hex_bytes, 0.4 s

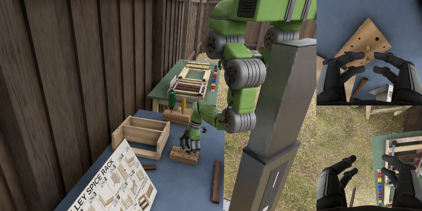R 537 446 1616, -2 100 5, -93 -4 36, 60, tips 19 -38 146, 18 38 147, -18 38 146, -18 -38 147. L 181 729 946, -18 98 -10, 46 -1 -89, 18, tips 18 17 131, 18 -17 131, -18 -17 131, -18 17 130. Base. Camera 790, 1 43 90, 100 -3 0

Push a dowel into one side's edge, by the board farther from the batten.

80080080080080080086480080080080080080080080080080080080084C7D6909800800800DAD800800800800800800800800800800800800800800800
